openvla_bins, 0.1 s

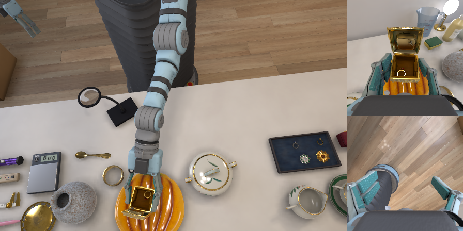R -651 -391 1024, 5 41 91, -78 -56 29, 120. L -88 234 638, -11 97 20, -98 -13 12, 64. Camera 844, -5 -41 -91

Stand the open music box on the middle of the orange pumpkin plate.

128 129 129 128 128 128 255 127 129 129 128 128 128 116
